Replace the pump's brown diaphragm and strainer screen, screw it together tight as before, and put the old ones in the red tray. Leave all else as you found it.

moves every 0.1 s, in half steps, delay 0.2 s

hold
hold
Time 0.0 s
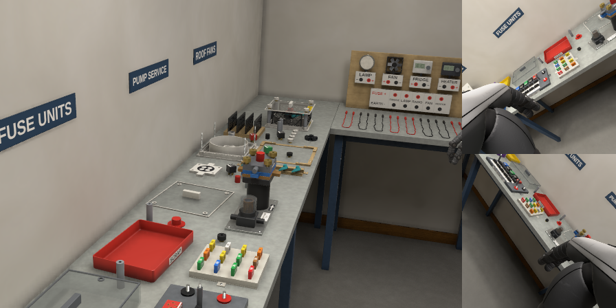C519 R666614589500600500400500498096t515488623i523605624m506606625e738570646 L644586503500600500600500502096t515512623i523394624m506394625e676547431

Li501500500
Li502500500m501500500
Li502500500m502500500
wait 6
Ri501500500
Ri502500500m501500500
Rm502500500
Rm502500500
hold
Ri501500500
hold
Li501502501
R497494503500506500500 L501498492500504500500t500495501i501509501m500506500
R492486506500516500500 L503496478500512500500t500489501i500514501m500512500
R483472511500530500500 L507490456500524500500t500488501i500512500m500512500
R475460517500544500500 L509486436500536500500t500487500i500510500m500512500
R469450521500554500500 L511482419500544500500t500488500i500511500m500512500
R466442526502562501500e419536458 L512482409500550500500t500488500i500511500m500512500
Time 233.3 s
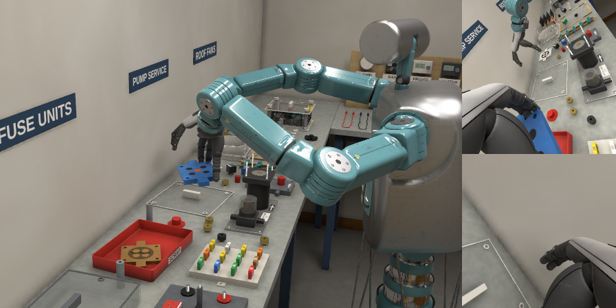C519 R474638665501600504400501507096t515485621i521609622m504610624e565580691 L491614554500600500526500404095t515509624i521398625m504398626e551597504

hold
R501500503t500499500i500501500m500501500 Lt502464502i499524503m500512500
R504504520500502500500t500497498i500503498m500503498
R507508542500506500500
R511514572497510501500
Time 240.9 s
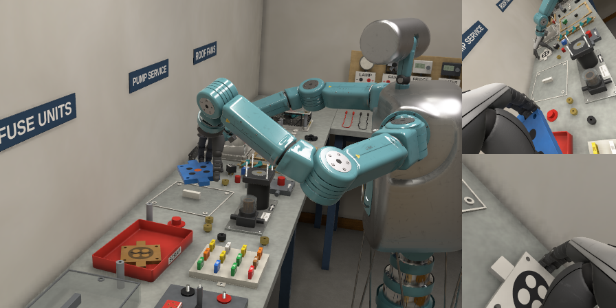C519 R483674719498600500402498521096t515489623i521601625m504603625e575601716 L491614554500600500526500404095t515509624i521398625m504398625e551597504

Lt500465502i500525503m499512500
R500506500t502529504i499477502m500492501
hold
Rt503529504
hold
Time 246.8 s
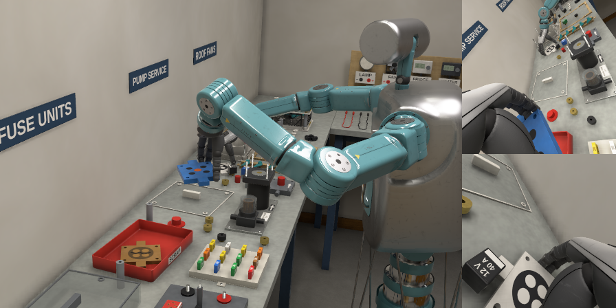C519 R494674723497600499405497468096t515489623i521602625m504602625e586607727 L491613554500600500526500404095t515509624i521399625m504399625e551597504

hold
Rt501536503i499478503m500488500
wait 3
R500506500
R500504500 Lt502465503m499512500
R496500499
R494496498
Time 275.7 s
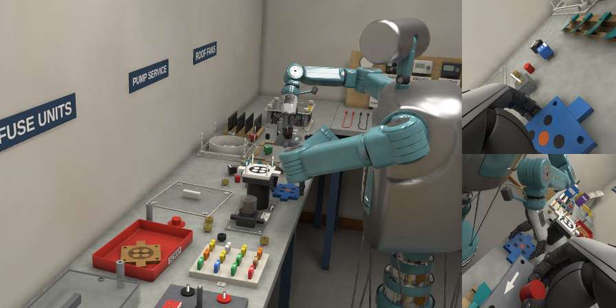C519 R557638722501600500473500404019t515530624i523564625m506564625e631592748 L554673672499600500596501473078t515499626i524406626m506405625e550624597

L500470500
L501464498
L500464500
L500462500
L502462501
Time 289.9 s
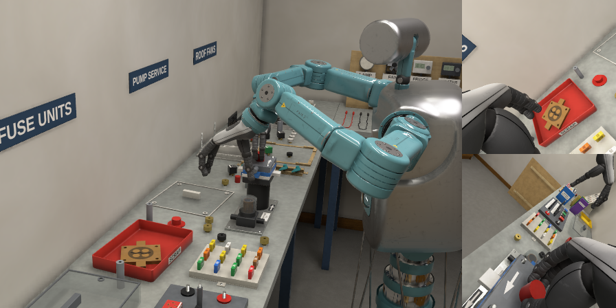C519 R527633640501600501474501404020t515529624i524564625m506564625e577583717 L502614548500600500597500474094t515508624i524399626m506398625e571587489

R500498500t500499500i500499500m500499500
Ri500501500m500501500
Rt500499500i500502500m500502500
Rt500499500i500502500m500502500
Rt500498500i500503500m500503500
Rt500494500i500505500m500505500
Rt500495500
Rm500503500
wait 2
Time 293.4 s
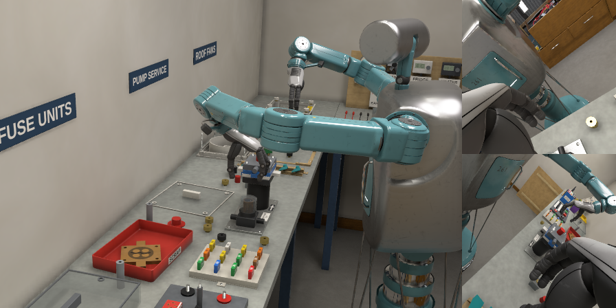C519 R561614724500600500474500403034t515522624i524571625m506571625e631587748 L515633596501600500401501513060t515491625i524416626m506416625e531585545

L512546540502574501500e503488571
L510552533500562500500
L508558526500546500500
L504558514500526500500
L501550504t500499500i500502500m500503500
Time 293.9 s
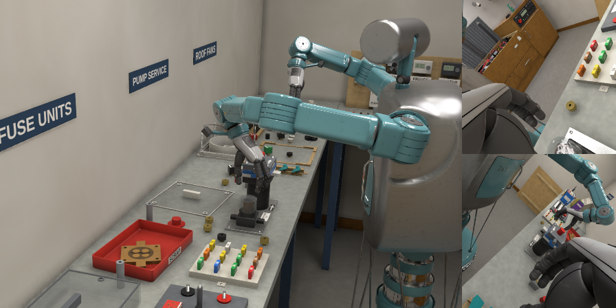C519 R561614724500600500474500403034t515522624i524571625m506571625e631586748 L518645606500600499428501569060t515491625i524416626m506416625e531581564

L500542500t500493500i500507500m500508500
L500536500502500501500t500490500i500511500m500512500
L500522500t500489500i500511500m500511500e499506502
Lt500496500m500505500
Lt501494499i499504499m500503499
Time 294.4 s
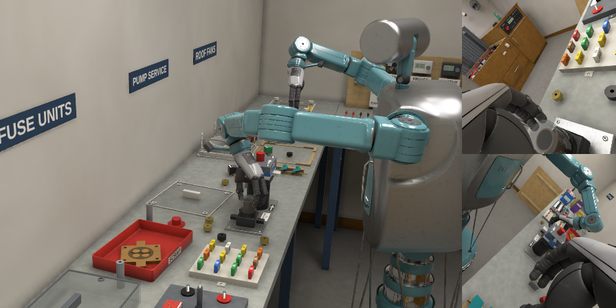C519 R561614724500600500474500403034t515522624i524571625m506571625e631586748 L518657607500600500433500574044t515484625i524424626m506425625e531589568

Lt502476494i498512497m500511496
Lt504460487i498519494m499518493
Lt505457484i498522493m499520492
Lt505455483i497524493m499523492
hold
Lt505457483m500522492
Lt504462487i498520494m500519493
Lt503469491i498516496m500515495
L500500500500476500500t502476494i498513497m500512496
L500500500500432500500t501484497i498509498m500508498
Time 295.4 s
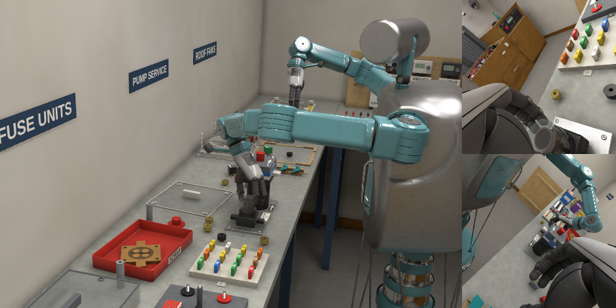C519 R561614724500600500474500403034t515522624i524571625m506571625e631586748 L518657607500600500433500574039t515482624i524428625m506428625e531588568

L500500500500400500500t503486498i499507499m500507498e493514458
L502500501500390500500t507486498i498507499
L500500500500388500500t508478496i498510498m499511497e499498423
L498500499500388500500t507468492i497516496m499516495
L499500497500388500500t506457484i497522493m499521492e511490400
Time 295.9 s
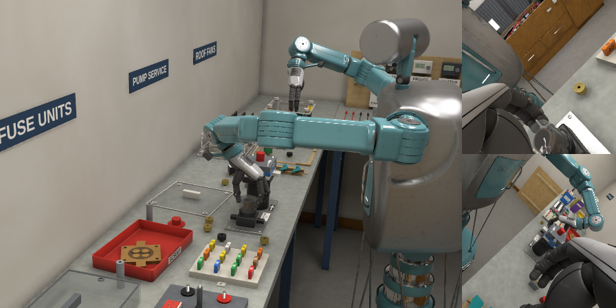C519 R561614724500600500474500403034t515522624i524571625m506571625e631587748 L518657607500600500403500523041t512483624i525428626m506427625e530591559

L499500496500388500500t506456483i497523493m500522491
L499500496500388500500e524482398
L499500496500388500500t506459485m500521492
L501500496500392500500t505463488i498520494m500519493e534462421
L501502496499400502500t504470492i498517496m500515495
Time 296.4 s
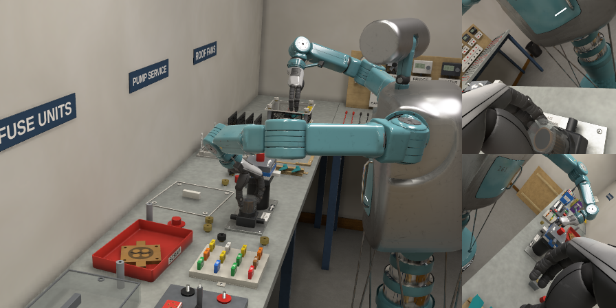C519 R561614724500600500474500403034t515522624i524571625m506571625e631586748 L518657607500600499430500429039t515481624i524428626m506428625e533588535

L501502496499412502500t504477495i498513497m500512496e524432474
L502502494502436501500t503483497i498511498m500510498
R500500500 L504502495500458500500t503486498i498509498m500508498
L503502497500468500500m501509497e507432534
L502502494497470501500t503477495i498514497m500513496e507434541
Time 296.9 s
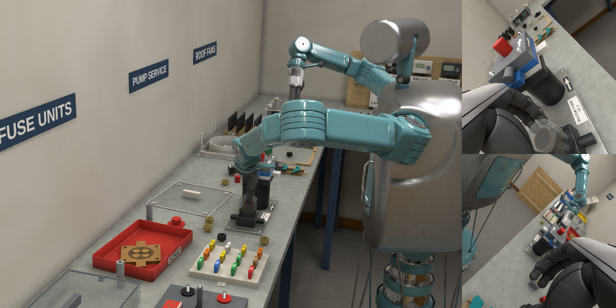C519 R561614724500600500474500403034t515522624i524571625m506571625e631586748 L518657607500600500505500400040t515482624i524427626m506427625e540575524

L504502495497470501500t505466490i498519495m500518494e506460525
L506502496498470499500t505460485i497523493m499522491e504490501
L508502496499466497500t505460485
L507504498498448499500t506461486e494576449
Re498504499 L505502498497426501500t506464488i497522494m501521492e491602452
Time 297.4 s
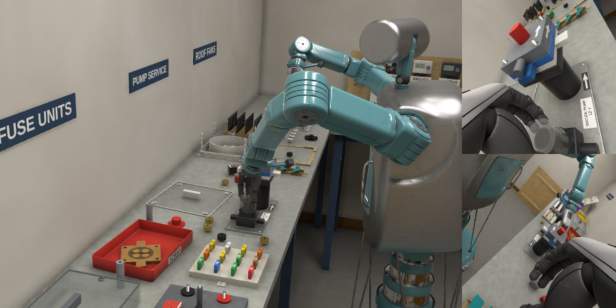C519 R561614724500600500474500403034t515522624i524571625m506571625e631586748 L518657607500600500534500406039t514481624i525427626m506427625e541564530

L501502496497406501500t507467490i497519495m501518494
L503502497499396502500t506473493i498517496m501516495
L503502497499390502500t504477495i498515497m500514496
L503502499498388499500t503480495i498514497m500512496e464514591
L504500499497408501500t501490499i498507499m500506499
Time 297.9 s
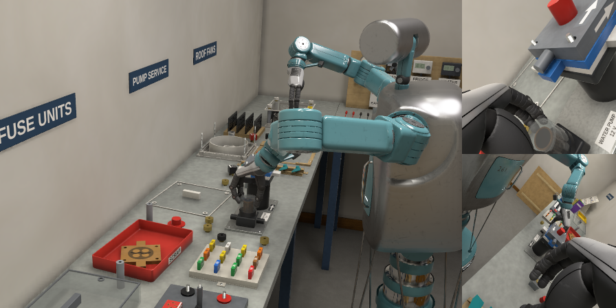C519 R561614724500600500474500403034t515522624i524571625m506571625e631587748 L518657607501600500586500449039t516481624i524427626m506427625e538581526

L506500500497444501500t499499500i499500500m500500501
L504502499497476501500t499500500i500499500m500499500
Lt500501500i500499500m500499500
Lt500502500i500499500m500499500
Lt500503500i500498500m500498500
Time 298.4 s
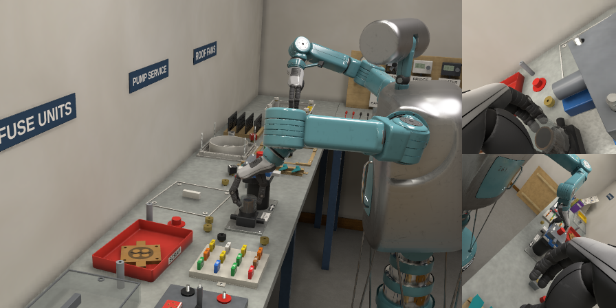C519 R561614724500600500474500403034t515522624i524571625m506571625e631587748 L518656607500600501599500514043t516482625i525424626m506425626e532584542

Lt500506499i499495499m500494499
L502500501500500500500t500504500i499495499m500494499
L500498500500502500500t499501500i499497499m500497499
L500500500500532500500i500501500m500501500e507490473
L498500499500574500500
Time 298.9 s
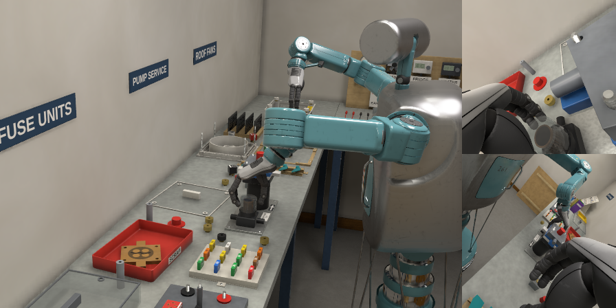C519 R561614724500600500474500403034t515522624i524571625m506571625e631587748 L518657607500600500599500514053t516487624i524419625m506419625e532584542

L498500499500602500500t500499500e529488409
Re502494501 L501500498500612500500
L500498500500606500500
L500498500501596498500e525474458
L500500500503584499500e513452492
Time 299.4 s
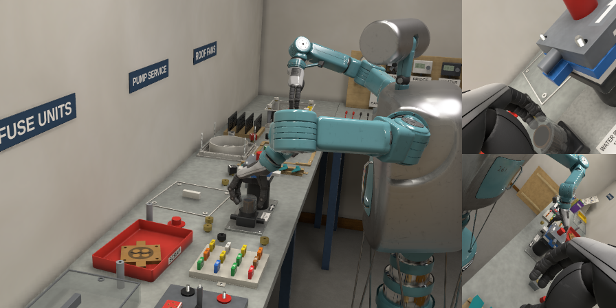C519 R561614724500600500474500403034t515522624i524571625m506571625e631587748 L518657607500600499587499451051t515486624i524420625m506420625e537581527

L498498499503568499500
Re502500501 L498496499502556501500e502470513
L497498501501550503500e497512497
L497500501500548500500e495548484
L498502499500554500500
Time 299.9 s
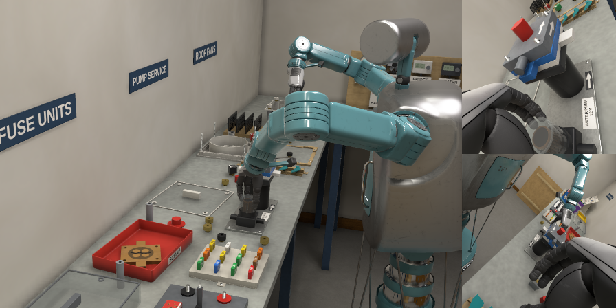C519 R561614724500600500474500403034t515522624i524571625m506571625e631586748 L518657607501600499534499406051t515486624i524420625m506420625e541572524

L500500500500566500500
L502500501500576500500
L502500501500586500500
L500500500500600500500e470538564
L500500500500610500500
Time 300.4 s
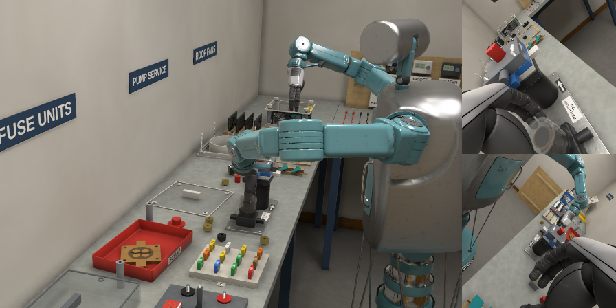C519 R561614724500600500474500403034t515522624i524571625m506571625e631587748 L518657607500600499481499402051t515486624i524420625m506420625e538586522

L501500503500612500500e471514596
L499502502500612500500
L500502500500612500500e483504606
L500502500497612501500
L498500499497612503500
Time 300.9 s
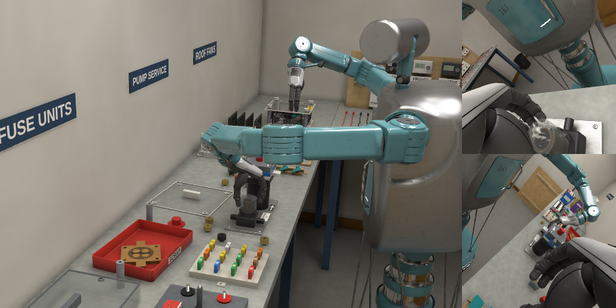C519 R561614724500600500474500403034t515522624i524571625m506571625e631586748 L518656607500600501409501459051t515486624i524420625m506420625e531593543

L498500499499612504500e501488578
L498500499499612502500i500501500m500501500
L498500499497590501500t500495500i500505500m500505500
L497500501497552501500
L498500499499522502500i500505500m500505500
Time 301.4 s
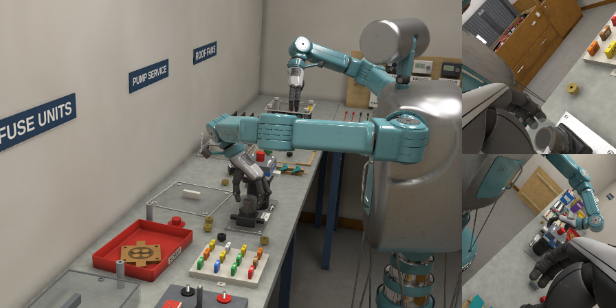C519 R561614724500600500474500403034t515522624i524571625m506571625e631586748 L518657607501600501417500556051t515486624i524420625m506420625e530592564

Lt500501500i500505500m500505500
Lt500493499i499503499m500503499
Lt500485497i499505499m500505498
Lt501480496i499507499m500507498
Lm500507498
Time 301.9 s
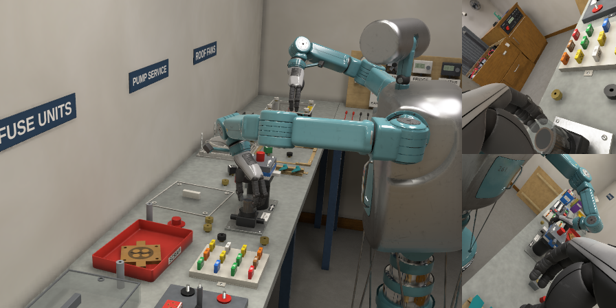C519 R561614724500600500474500403034t515522624i524571625m506571625e631586748 L518657607500600500433500574043t516484625i524426625m506426625e531592567

Lt501481497i499510499m500509498
L500500500500474500500i499510498
L500500500500430500500t500481496e498504476
L501500498500398500500
L501500498500390500500
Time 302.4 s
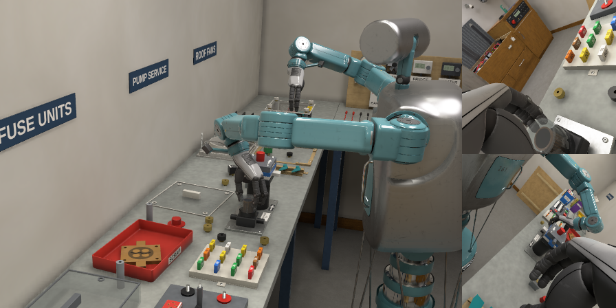C519 R561614724500600500474500403034t515522624i524571625m506571625e631586748 L518657607500600500423500564041t515482624i524426625m506426625e531592567

L500500500500390500500e499504422
L500500500500388500500
L500500500500388500500e511494400
L501500498500388500500t503481496
L501500498500390500500e526484399
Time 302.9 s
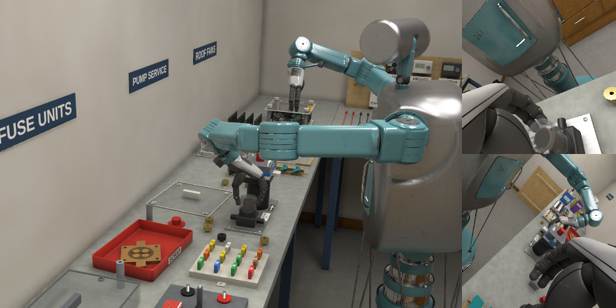C519 R561614724500600500474500403034t515522624i524571625m506571625e631586748 L518657607500600500405500470041t514482624i524427625m506426625e530593549

L501500498500390500500
L501500498500396500500e530472424
L501500498500404500500
L501500498499414502500e521446469
L501500498499428502500e515430493
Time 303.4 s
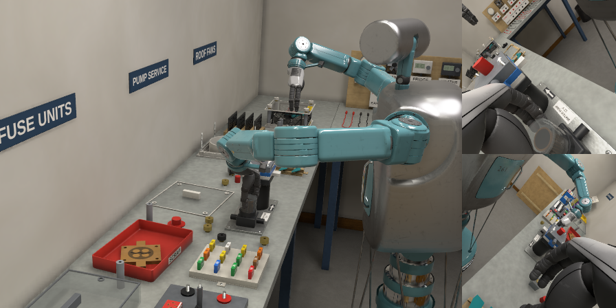C519 R561614724500600500474500403034t515522624i524571625m506571625e631587748 L518657607500600500472500404041t514482624i524426625m506425625e537589525

L501500498500442500500
L501500498500450500500e506448513
L503502499498452499500t504481496e502484501
Re496504499 L504502499497444501500e501526485
L503502499497432501500e497564478
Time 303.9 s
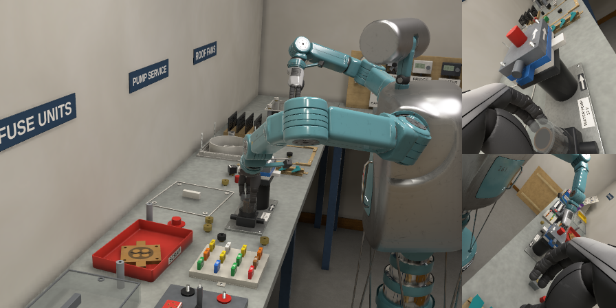C519 R561614724500600500474500403034t515522624i524571625m506571625e631586748 L518656607501600501530500405041t514481624i524426625m506425625e541575522

Re504494501 L501500498497422501500e492574493
L501500498497408501500
L500500500497396501500
L502500501499390502500
L502500501497390501500t503485497i499509498m500509497e463516595
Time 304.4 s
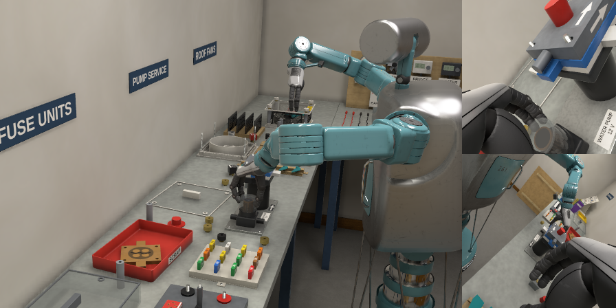C519 R561614724500600500474500403034t515522624i524571625m506571625e631586748 L518656607501600500584499446041t515481624i524425625m506425625e539587521

L502500501497418501500t501494499i499504499m500504499
L502500501497454503500t499500500i500499500m500499500
L502500501497482501500t499501500i500499500m500499500
Lt500502500i500499500m500499500
Lt500502500i500498500m500499500
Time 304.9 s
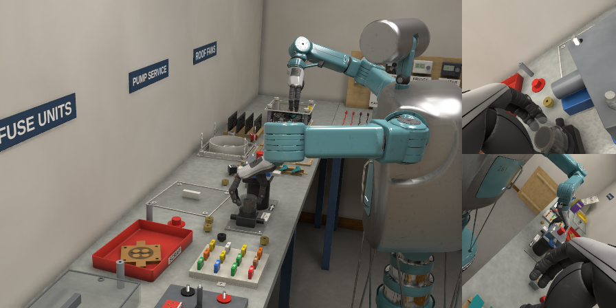C519 R561614724500600500474500403034t515522624i524571625m506571625e631586748 L518656607500600501599500513043t515482624i524424625m506423625e532591539

Lt500504500i500497500m500497500
Li500497500m500497500
L498500499500516500500i500499500
L498500499500556500500m500501500
L499500497500594500500m500501500e528484412
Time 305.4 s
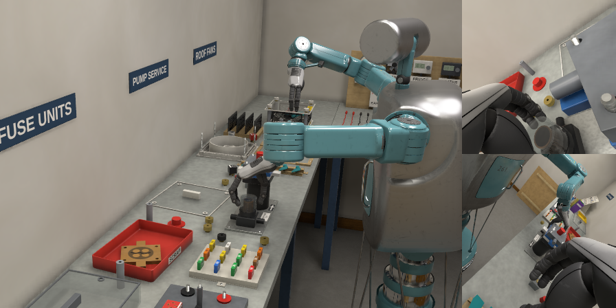C519 R561614724500600500474500403034t515522624i524571625m506571625e631586748 L518656607500600500599500512051t515486624i524420625m506419625e532591540

L501500498500610500500
L501498498500608500500
L500498500500600500500e530476445
L498498499502592501500e520462473
L498498499503580499500
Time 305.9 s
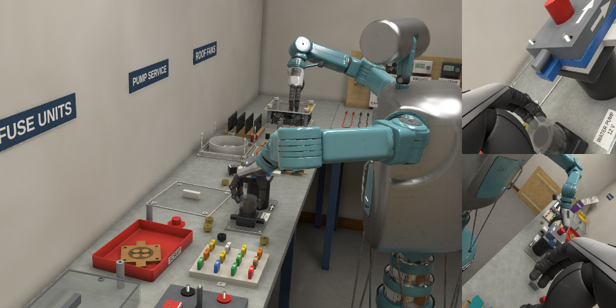C519 R561614724500600500474500403034t515522624i524571625m506571625e631586748 L518657607501600499576499435051t515486624i524420625m506420625e539589522

L496498499503568499500
L496500501502562501500
L498500499500562500500e495528502
L500500500500568500500
L501500498500576500500
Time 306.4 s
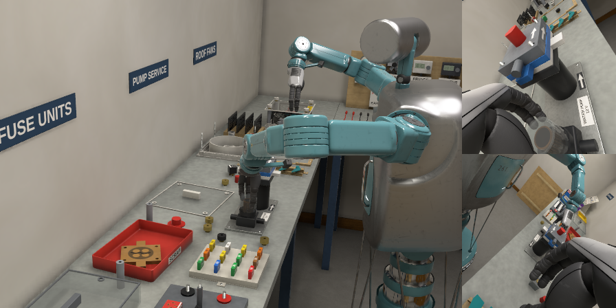C519 R561614724500600500474500403034t515522624i524571625m506571625e631586748 L517656607500600500519500402051t515486624i524420625m506420625e541582519

L502500501502582501500
L501500503500596500500
L499500502500606500500e466524579
L499500502500612500500
L500500500500612500500
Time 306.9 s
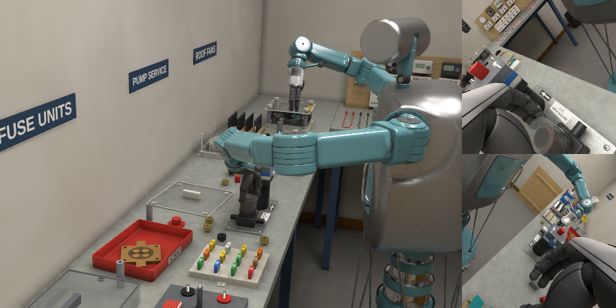C519 R561614724500600500474500403034t515522624i524571625m506571625e631586748 L518656607500600500447500415051t515486624i524420625m506420625e537593526

L500500500500612500500e479502605
L500502500499612502500
L497500501499612502500
L498500499497612503500e501490585
L498500499497612503500
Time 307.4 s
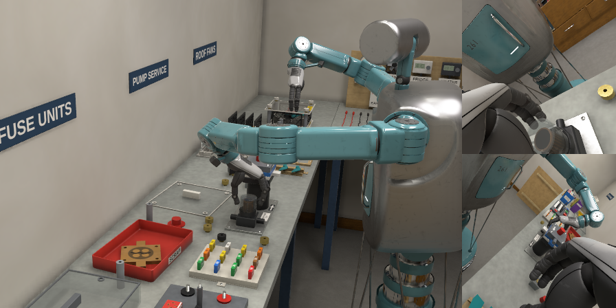C519 R561614724500600500474500403034t515522624i524571625m506571625e631587748 L518656607501600501400501500051t515486624i524420625m506420625e530596551

L498500499499602504500t500496500i499504500m500504500e504474550
L499500502499568502500t500495500i499505500m500505500
L498500499499532502500i500505500m500505500
L500500500500512500500t500501500i500505500m500505500
Lt500496500i500502500m500502500
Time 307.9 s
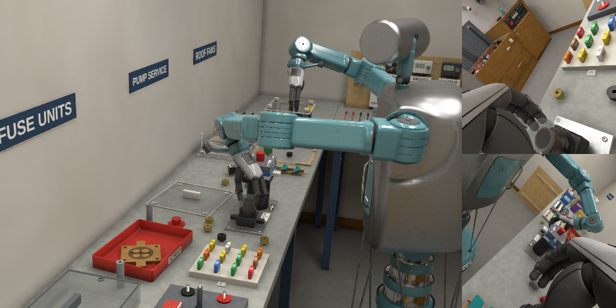C519 R561614724500600500474500403034t515522624i524571625m506571625e631586748 L517656607500600500431500572045t515483624i524424625m506424625e531592566

Lt501488498i499504499m500504498
Lt501481497i499507499m500507498
L498500499500498500500i499508499m500508498
L501500498500468500500t501481496i499510498m500510497
L501500498500424500500e496508473
L501500498500396500500
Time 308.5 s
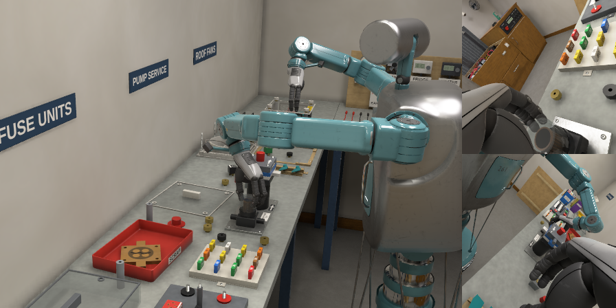C519 R561614724500600500474500403034t515522624i524571625m506571625e631586748 L517656607500600500433500574041t515481624i524425625m506425625e531592567

L500500500500388500500m500509498e497508435
L500500500500388500500
L499500497500388500500e504500408
L499500497500388500500
L501500498500388500500e519492396
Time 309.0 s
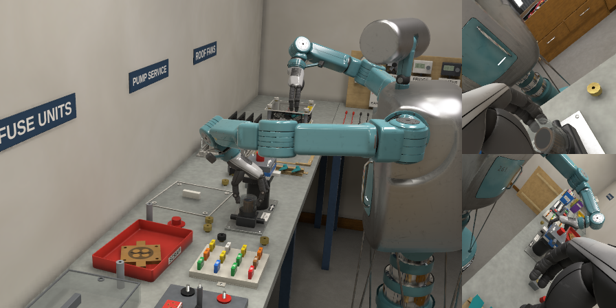C519 R561614724500600500474500403034t515522624i524571625m506571625e631586748 L518656607500600500400500498041t514481624i524426625m506426625e530594554

L501500498500390500500
L499500497502390501500e532478407
L499500497502396501500t503482496
L499500497502406501500e527460446
L498502499500414500500
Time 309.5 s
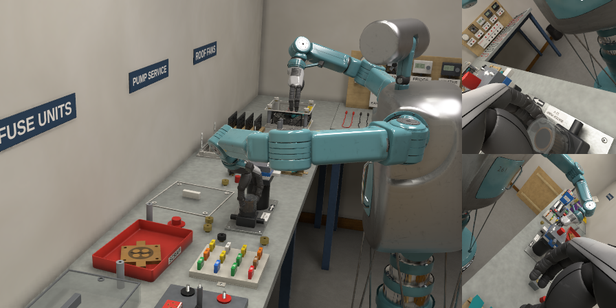C519 R561614724500600500474500403034t515522624i524571625m506571625e631586748 L518656607500600499448499414040t514481624i524425625m506425625e536591528

L501500498499428502500e515440486
L501500498499440502500
L503502499500444500500e506468500
Re502496501 L503502499501442498500e505504491
L503502499499434497500e501546485
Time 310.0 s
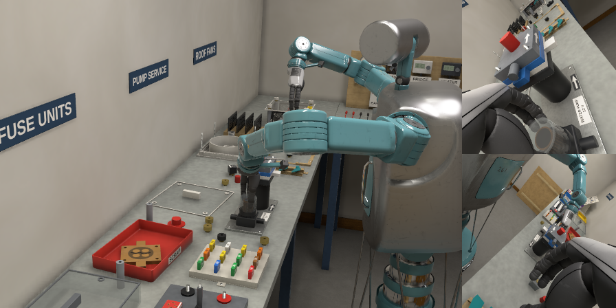C519 R561614724500600500474500403034t515522624i524571625m506571625e631587748 L518656607500600500518500402040t516481624i524425625m506425625e541579521

L503502499498424499500e495566490
L500502500499414502500
L500500500500402500500
L500500500500392500500
L500500500500388500500
